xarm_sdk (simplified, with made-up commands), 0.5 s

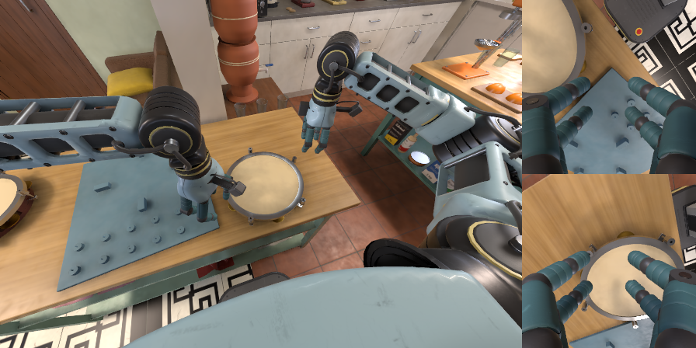R 433 -274 186, 0 0 -100, -92 40 0, 38, tips 19 -27 131, 19 27 131, -19 27 131, -19 -27 131. L 326 29 185, 0 0 -100, -75 67 0, 38, tips 19 27 131, 19 -27 131, -19 -27 131, -19 27 131. Base. Head -18 54. Camera 123 -23 547, 55 -17 -82, -30 -95 0
right.set_servo_cartesian([432.5, -274.2, 186.1, 179.9, 0.1, -113.5])
right.set_gripper_position(288)
right.move_thumb(18.6, -26.9, 131.2)
right.move_index(18.6, 27.2, 131.0)
right.move_middle(-18.6, 26.7, 131.1)
right.move_ring(-18.6, -27.0, 130.9)
left.set_servo_cartesian([326.0, 28.6, 185.3, 180.0, 0.0, -131.8])
left.set_gripper_position(287)
left.move_thumb(19.0, 27.0, 130.6)
left.move_index(18.6, -26.9, 130.8)
left.move_middle(-18.6, -26.8, 130.9)
left.move_ring(-18.6, 26.5, 130.8)
base.move(0.0, 0.0, 0.0)
head.move(-17.6, 54.5)

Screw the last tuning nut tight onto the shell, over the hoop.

finish()
